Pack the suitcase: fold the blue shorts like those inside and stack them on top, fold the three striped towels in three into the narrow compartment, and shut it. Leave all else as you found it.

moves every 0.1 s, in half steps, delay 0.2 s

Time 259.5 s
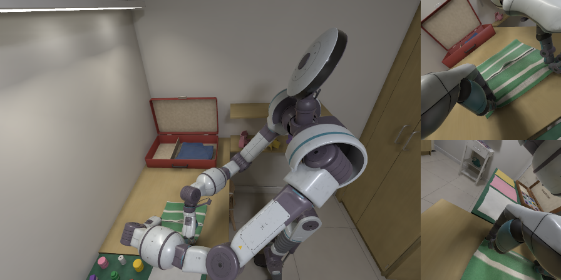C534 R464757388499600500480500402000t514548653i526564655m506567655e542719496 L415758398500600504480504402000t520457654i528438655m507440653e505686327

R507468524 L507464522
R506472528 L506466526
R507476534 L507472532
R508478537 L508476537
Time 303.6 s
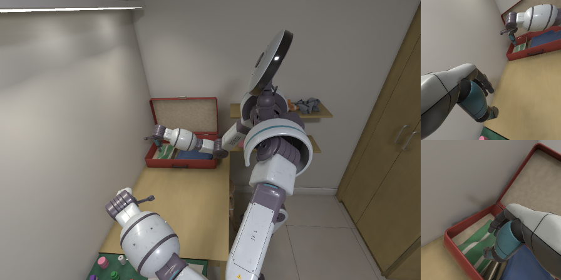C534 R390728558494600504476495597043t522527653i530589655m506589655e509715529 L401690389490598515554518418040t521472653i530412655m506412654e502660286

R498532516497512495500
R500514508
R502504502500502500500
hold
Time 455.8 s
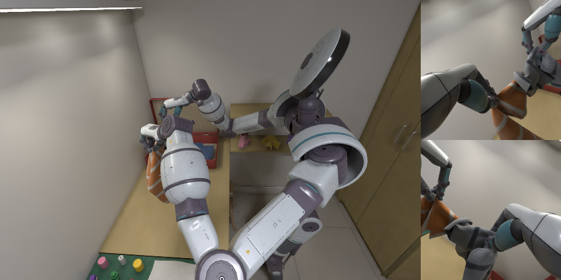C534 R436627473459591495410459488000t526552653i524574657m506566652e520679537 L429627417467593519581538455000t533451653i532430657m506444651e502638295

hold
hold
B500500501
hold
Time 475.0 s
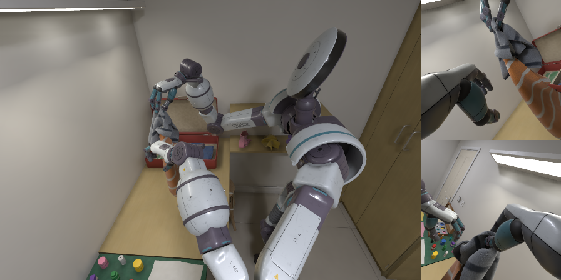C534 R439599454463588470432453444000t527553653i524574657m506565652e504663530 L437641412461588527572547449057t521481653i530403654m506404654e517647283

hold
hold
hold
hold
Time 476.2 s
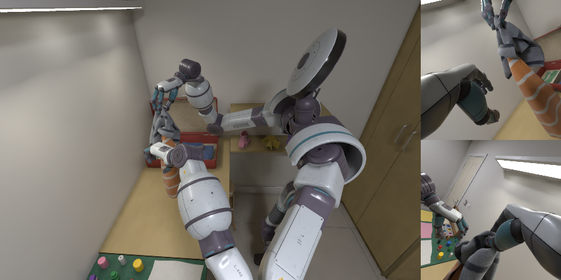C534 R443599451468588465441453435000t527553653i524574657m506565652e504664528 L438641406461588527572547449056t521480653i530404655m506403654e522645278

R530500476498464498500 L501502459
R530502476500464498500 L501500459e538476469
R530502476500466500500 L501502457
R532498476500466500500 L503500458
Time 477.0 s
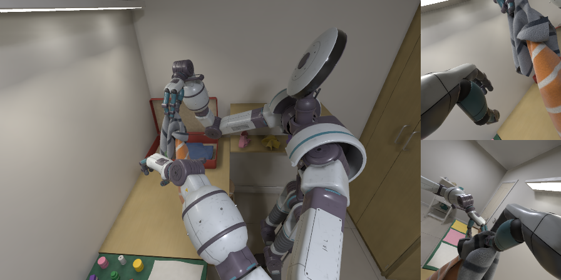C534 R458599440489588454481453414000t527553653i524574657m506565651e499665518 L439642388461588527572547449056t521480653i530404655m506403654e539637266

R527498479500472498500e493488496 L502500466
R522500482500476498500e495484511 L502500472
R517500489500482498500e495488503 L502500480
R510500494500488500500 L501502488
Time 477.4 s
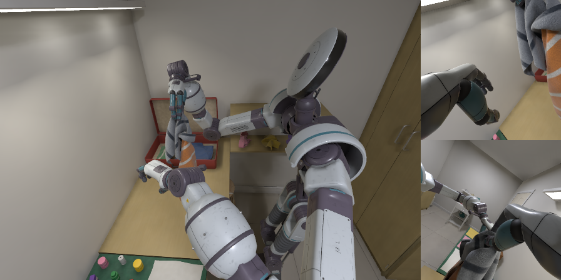C534 R465599435500588453501453412000t528553653i524574657m506565651e497663516 L439642380461588527572548449056t521480653i530404655m506403654e546634262

hold
hold
L500500500
hold
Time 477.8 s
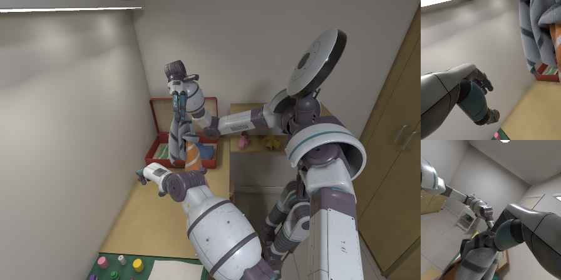C534 R467599433503588453508453412000t528553653i524574657m506564651e497662515 L439642377461588527572547449056t521480653i530404655m506403654e548633261

hold
hold
hold
hold
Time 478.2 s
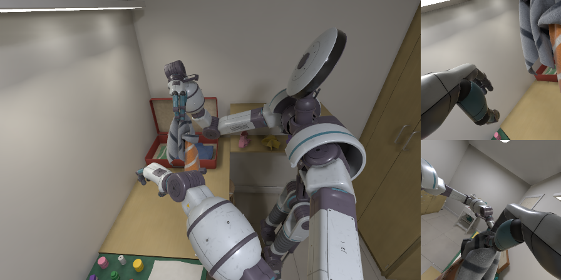C534 R467599434503588453507453412000t528553653i524574657m506564651e497662515 L439642378461588527572547449056t521480653i530404655m506403654e548633261

hold
hold
hold
hold
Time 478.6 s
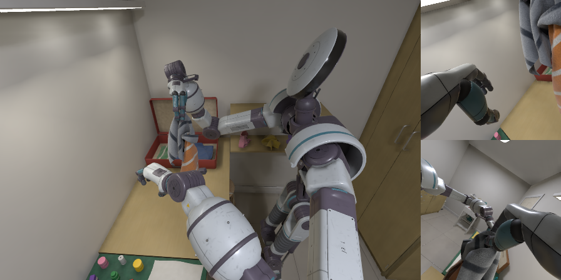C534 R467599434503588453507453412000t528553653i524574657m506564651e497662515 L439642377461588527572547449056t521480653i530404655m506403654e548633261

hold
hold
hold
hold
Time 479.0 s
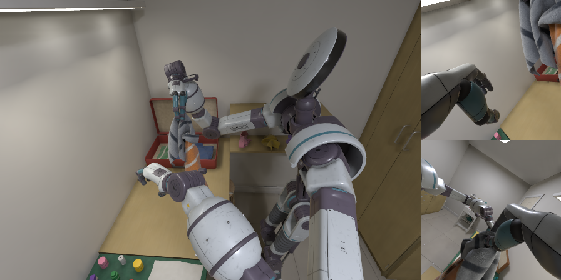C534 R467599434503588453507453412000t528553653i524574657m506564651e497662515 L439642377461588527572547449056t521480653i530404655m506403654e548633261

hold
hold
hold
hold
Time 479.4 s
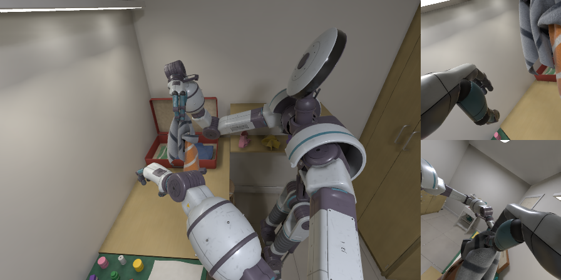C534 R467599434503588453507453412000t528553653i524574657m506564651e497662515 L439642377461588527572547449056t521480653i530404655m506403654e548633261

hold
hold
hold
hold
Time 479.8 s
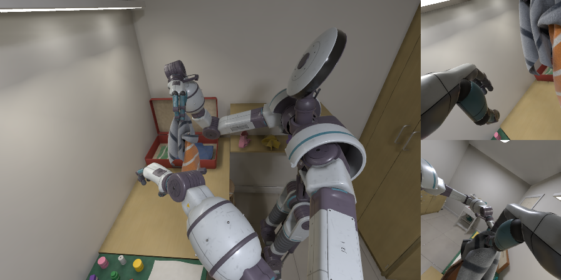C534 R467599434503588453507453412000t528553653i524574657m506564651e497662515 L439642377461588527572547449056t521480653i530404655m506403654e548633261

hold
hold
hold
hold
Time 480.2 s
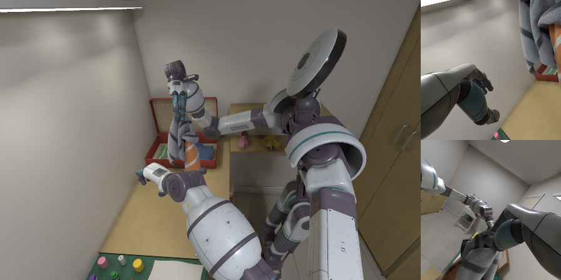C534 R467599434503588453507453412000t528553653i524574657m506564651e497662515 L439642377461588527572547449056t521480653i530404655m506403654e548633261

hold
hold
hold
hold
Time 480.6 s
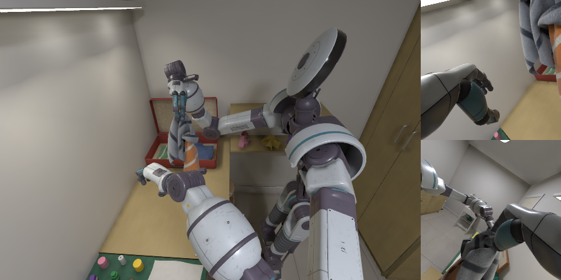C534 R467599434503588453507453412000t528553653i524574657m506564651e497662515 L439642377461588527572547449056t521480653i530404655m506403654e548633261

hold
hold
hold
hold
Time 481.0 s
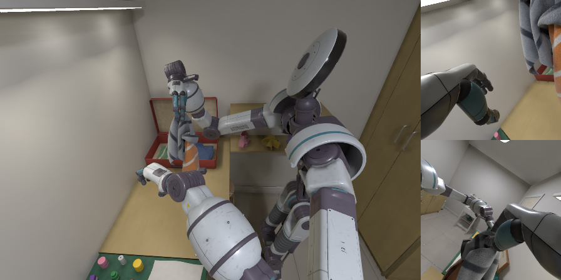C534 R467599434503588453507453412000t528553653i524574657m506564651e497662515 L439642377461588527572547449056t521480653i530404655m506403654e548633261

hold
hold
hold
hold
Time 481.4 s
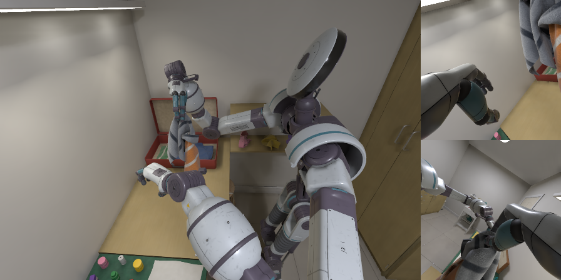C534 R467599434503588453507453412000t528553653i524574657m506564651e497662515 L439642377461588527572547449056t521480653i530404655m506403654e548633261

hold
hold
hold
hold
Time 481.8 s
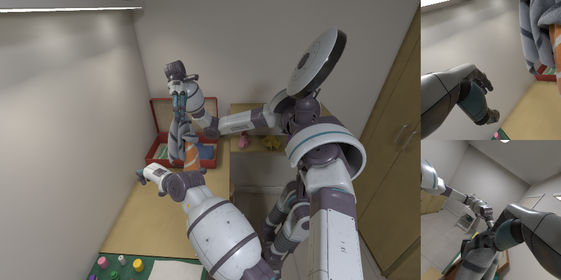C534 R467599434503588453507453412000t528553653i524574657m506564651e497662515 L439642377461588527572547449056t521480653i530404655m506403654e548633261

hold
hold
hold
R502500498
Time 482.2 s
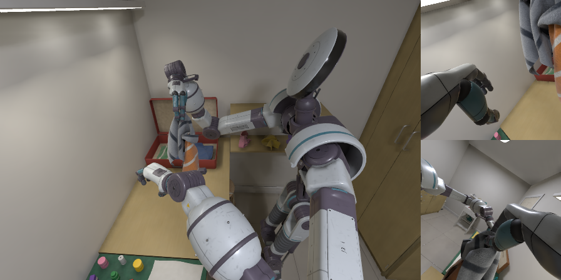C534 R467599434503588453507453412000t528553653i524574657m506564651e497662515 L439642377461588527572547449056t521480653i530404655m506403654e548633261

R510500492
R520502482
R532504474
R542510468
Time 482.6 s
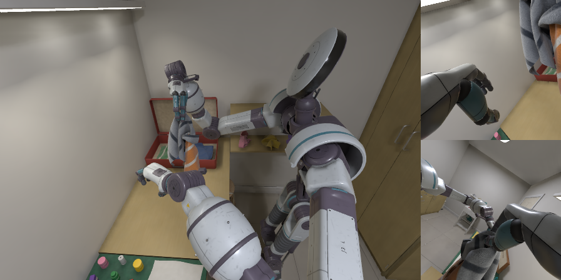C534 R468599433503588453507453412000t528553653i524574657m506564651e497662515 L439642378461588527572547449056t521480653i530404655m506403654e548633261

R547518463
R546528461
R538540466
R529550472
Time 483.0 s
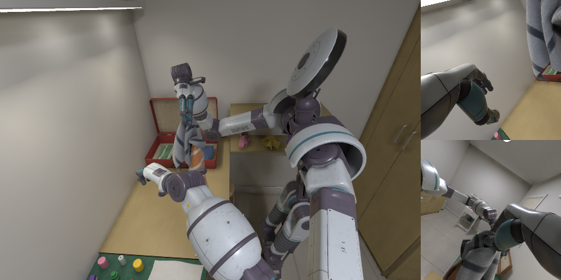C534 R477602425503589454507454412000t528553653i524574657m506564651e498667513 L439642377461588527572547449056t521480653i530404655m506403654e548633261

R517558481
R504562491
R489564502500498498500e531548501
R477562509502498498500e528540502
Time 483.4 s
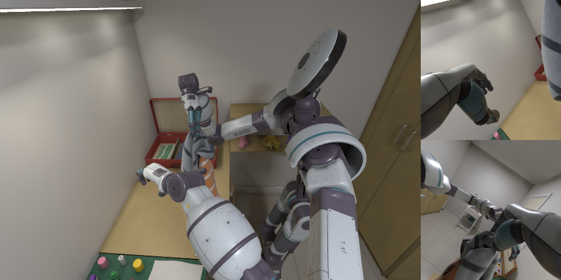C534 R483614420503588453507453412000t528553653i524574657m506564651e504678512 L439642377461588527572547449056t521480653i530404655m506403654e548633261

R466556513
R460550514504500501500
R455548517
R453544518
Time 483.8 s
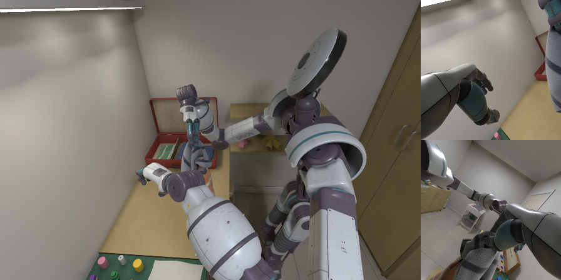C534 R477627422504589454508454412000t528553653i524574657m506564651e510685514 L439642377461588527572547449056t521480653i530404655m506403654e548633261

R451540520502500500500
R449538519504500501500
R449536519
R449536519
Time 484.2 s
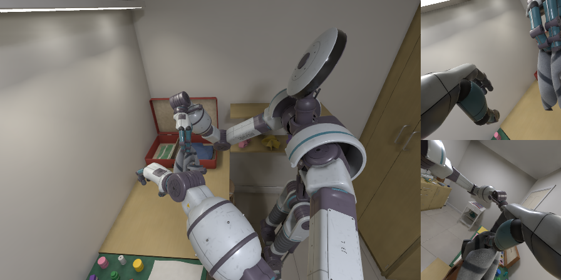C534 R466636426504590456508456411000t528553653i524574657m506564651e512687516 L439642378461588527572547449056t521480653i530404655m506403654e548633261

R446536521502502500500
R446536521504502501500
R448534521504500501500
R448534521e495498497
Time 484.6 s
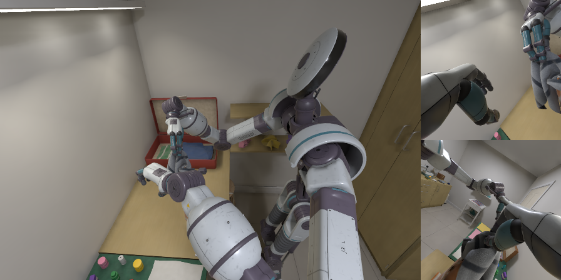C534 R455645430504590457507457410000t528553653i524574657m506564651e512687517 L439642377461588527572547449056t521480653i530404655m506403654e548633261

R448538521e497498495
R449540519504500501500e497496497
R451538518
R453544518504502501500
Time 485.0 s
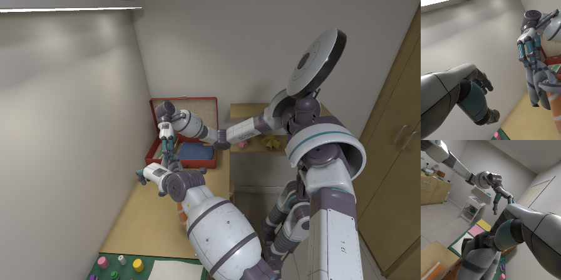C534 R443653434504591458508458410000t528553653i524574657m506564651e511686516 L439642377461588527572547449056t521480653i530404655m506403654e548633261

R453546518
R452542520503500503500
R453542518
R453542518504500501500
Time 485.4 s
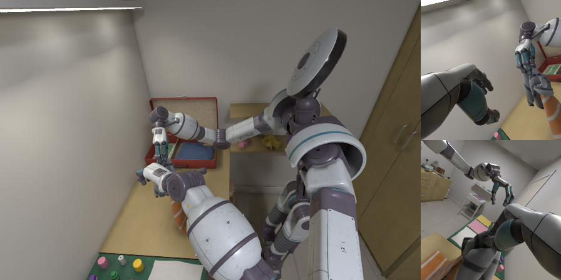C534 R433662438504592460507460409000t528553653i524574657m506564651e510685515 L439642378461588527572547449056t521480653i530404655m506403654e548633261

R453542518
R453542518504500501500
R453544518
R452542520503502503500
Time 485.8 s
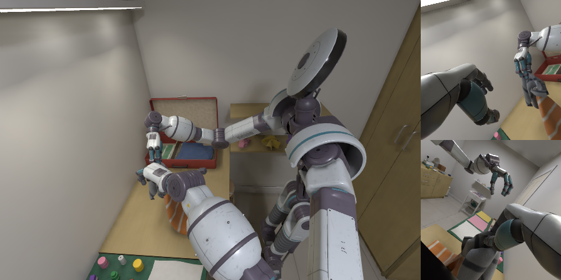C534 R422672443504592461508461408000t528553653i524574657m506564651e508682514 L439642377461588527572547449056t521480653i530404655m506403654e548633261

R452542520503502503500
R452542520504500501500
R452542520504500501500
R453540518
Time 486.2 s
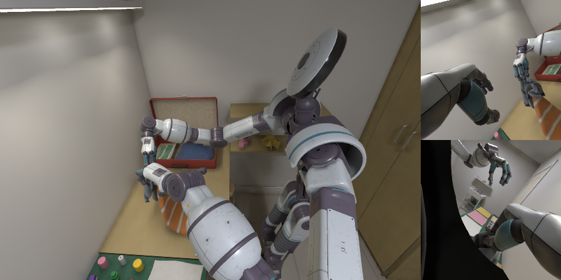C534 R411682447503593463508463407000t528553653i524574657m506564651e504678512 L439642378461588527572547449056t521480653i530404655m506403654e548633261

R458538515504500501500
R464530514
R473522512503502503500
R482516508
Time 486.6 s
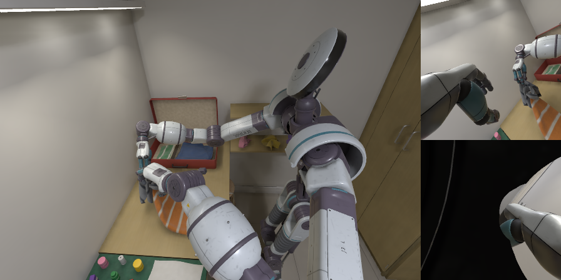C534 R403690450504593464508464407000t528553653i524574657m506564651e500673509 L439642378461588527572547449056t521480653i530404655m506403654e548633261

R491508504
hold
hold
hold
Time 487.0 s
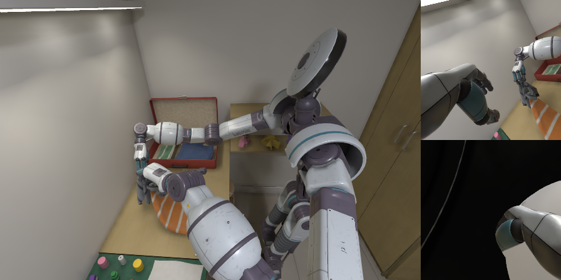C534 R398693452503594465508465407000t528553653i524574657m506564651e498670507 L439642378461588527572547449056t521480653i530404655m506403654e548633261

hold
hold
hold
hold
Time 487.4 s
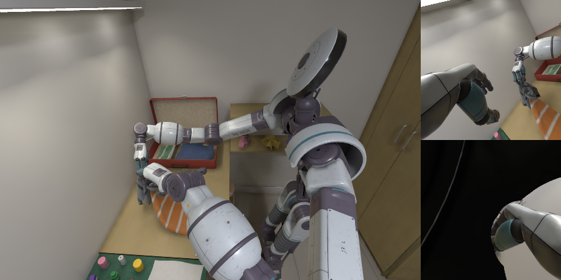C534 R398693452502594466508466406000t528553653i524574657m506564651e498670507 L439642377461588527572547449056t521480653i530404655m506403654e548633261

hold
hold
hold
hold
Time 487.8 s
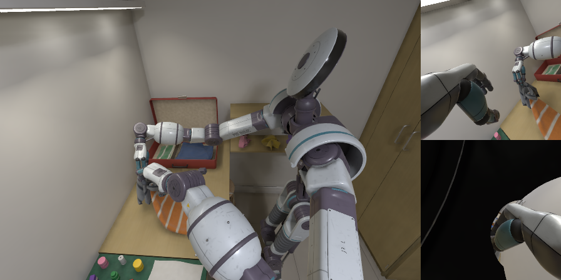C534 R398693452502594466508466406000t528553653i524574657m506564651e498670507 L439642377461588527572547449056t521480653i530404655m506403654e548633261

hold
hold
hold
hold
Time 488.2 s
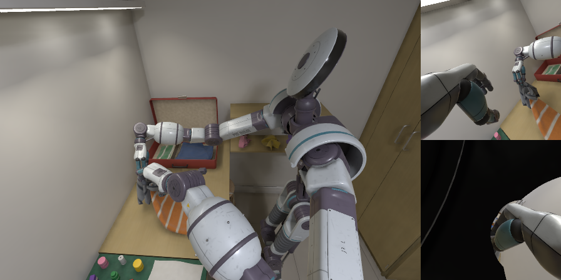C534 R398693452502594466508466406000t528553653i524574657m506564651e498670507 L439642377461588527572547449056t521480653i530404655m506403654e548633261

hold
hold
hold
hold
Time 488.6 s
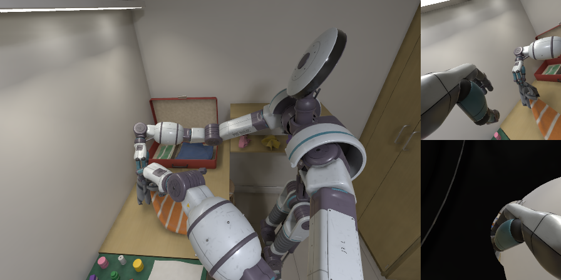C534 R398693452502594466508466406000t528553653i524574657m506564651e498670507 L439642377461588527572547449056t521480653i530404655m506403654e548633261

hold
hold
hold
hold
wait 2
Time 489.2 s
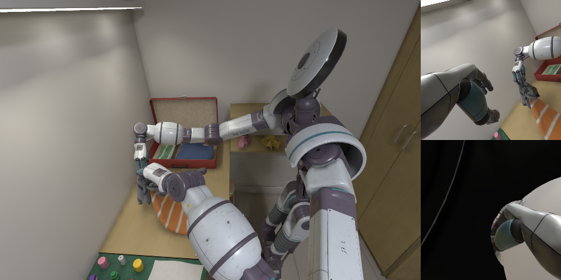C534 R398693452502594466508466406000t528553653i524574657m506564651e498670507 L439642377461588527572547449056t521480653i530404655m506403654e548633261

hold
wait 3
R500508500
R502518498
R508528500
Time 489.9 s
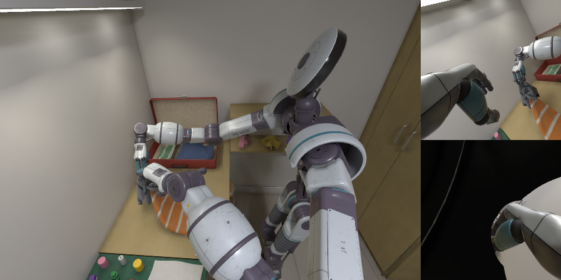C534 R398694452502594466508466406000t528553653i524574657m506564651e498670507 L439642377461588527572547449056t521480653i530404655m506403654e548633261

R513532499
R518536500
R523534499500502500500
R529532500500504500500
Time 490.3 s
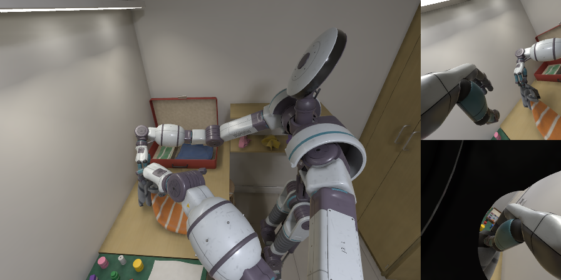C534 R400700452502594466508466406000t528553653i524574657m506564651e501675508 L439642377461588527572547449056t521480653i530404655m506403654e548633261

R533530501500504500500
R536528502500504500500
R539526500500504500500
R538524502500504500500
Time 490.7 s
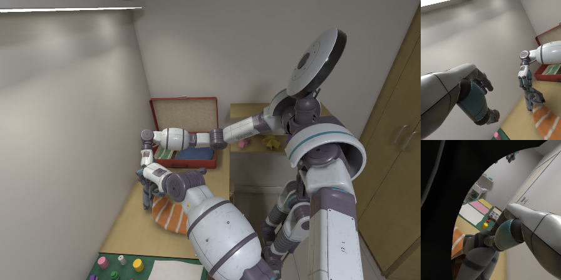C534 R406707452501594466505466406000t528553653i524574657m506564651e509685512 L439642377461588527572547449056t521480653i530404655m506403654e548633261

R538522502498504498500
R538522502498504498500
R536524502500504500500
R536526502
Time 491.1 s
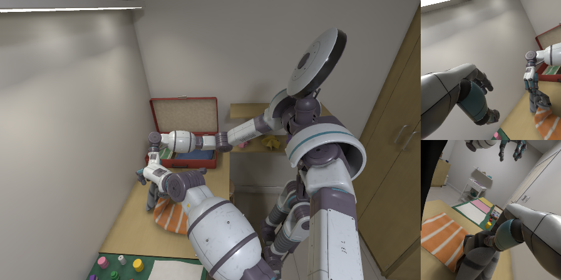C534 R415712452500594466502466406000t528553653i524574657m506564651e517693516 L439642378461588527572547449056t521480653i530404655m506403654e548633261

R537528500
R535528500498500500500
R533530501
R533530501
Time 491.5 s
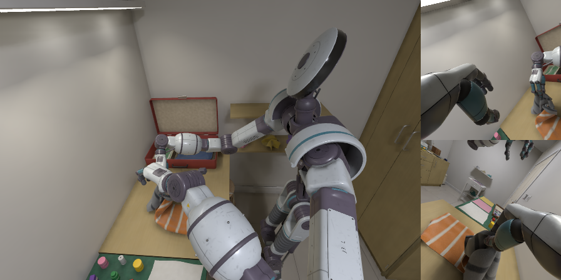C534 R423718453499594466500466406000t528553653i524574657m506564651e525700518 L439642378461588527572547449056t521480653i530404655m506403654e548633261

R533530501e531518517
R533530501e531518517
R533530501e532520511
R532530503e533520507
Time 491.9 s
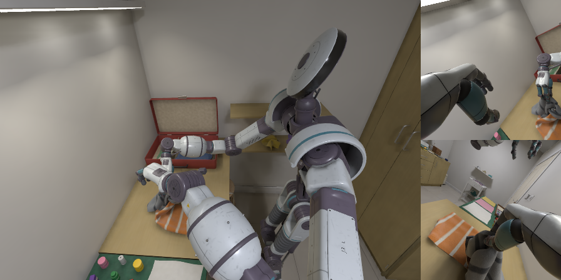C534 R429723453499594466500466406000t528553653i524574657m506564651e531704521 L439642377461588527572547449056t521480653i530404655m506403654e548633261

R531530501
R529530500500500498500
R525526499
R518518500
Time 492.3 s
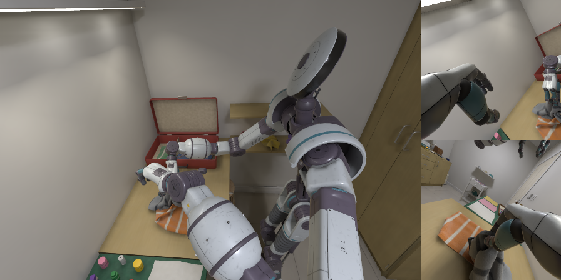C534 R436730453499594465500465406000t528553653i524574657m506564651e538708523 L439642377461588527572547449056t521480653i530404655m506403654e548633261

R512512501
hold
R502502500
hold
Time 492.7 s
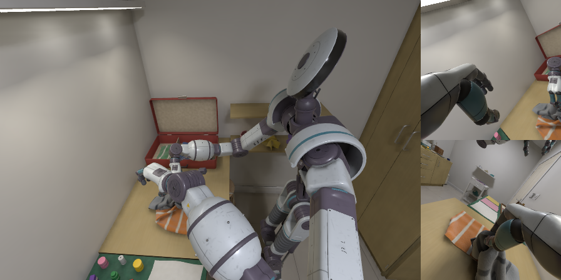C534 R441735453500594466500466406000t528553653i524574657m506564651e542710524 L439642378461588527572547449056t521480653i530404655m506403654e548633261

hold
hold
hold
R502500500
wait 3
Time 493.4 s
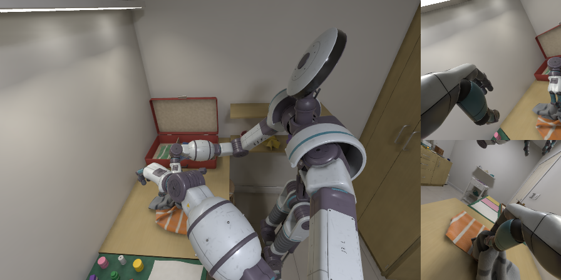C534 R441735453500594466500466406000t528553653i524574657m506564651e542710524 L439642377461588527572547449056t521480653i530404655m506403654e548633261

R505502503502502500500
R513502505502504500500
R521502509502506500500
R524502512502508500500t497526488
R528504514504510499500
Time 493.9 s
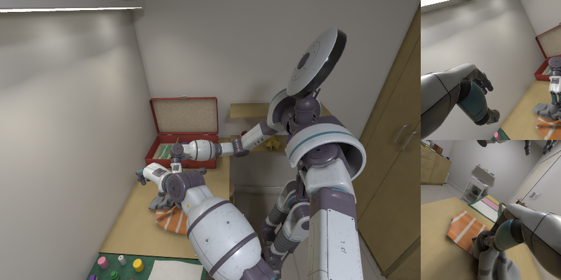C534 R442735454499594466498466406000t528553653i524574657m506565651e544711525 L439642377461588527572547449056t521480653i530404655m506403654e548633261

R529506515504510499500
R529504515504510499500
R530506513504510499500
R532506513504510499500
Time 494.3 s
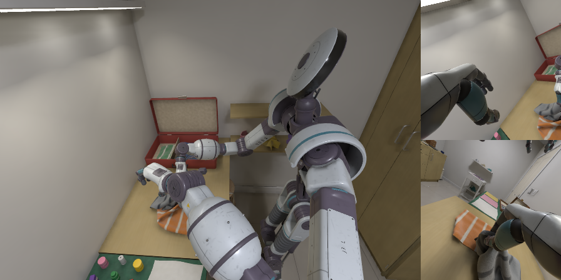C534 R449736457497595470490470405000t528552653i524573657m506565651e554714530 L439642377461588527572547449056t521480653i530404655m506403654e548633261

R531504515504510499500
R529504515504510501500
R530504513502510500500
R528506512502510498500
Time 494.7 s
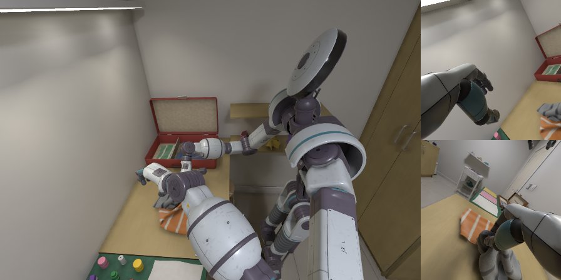C534 R455737461495596473483473405000t527552653i524573657m506565651e563715534 L439642377461588527572547449056t521480653i530404655m506403654e548633261

R524504512502508498500
R517502508502506498500
R511502507502504500500
R505502503502502500500
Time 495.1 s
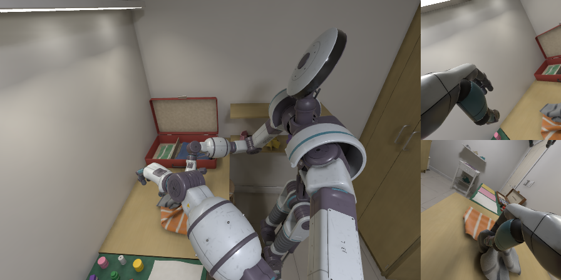C534 R461738463494597476476475406000t527552653i524573657m506565651e570716537 L439642378461588527572547449056t521480653i530404655m506403654e548633261

hold
hold
hold
R500502500 L494514507t500499501i500502500m500501501
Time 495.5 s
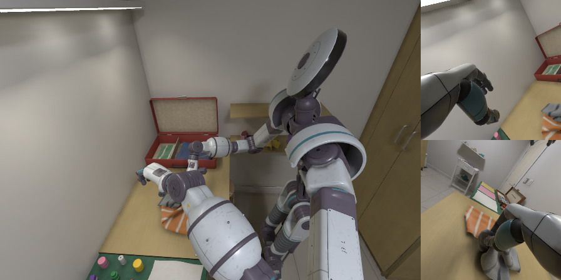C534 R462739464493597477475476406000t527552653i524573657m506565651e571716538 L439642377461588527572547449056t521480653i530404655m506403654e548633261

R498504500 L486528517498500498500t500495501i500506500m500505501
R496508501500502500500 L477542528t500495500m500508500
R493508503 L470550534498498498500t500495500i500506500m500506500
R493510503 L467560538497496497500t500495500i500505500m500505500
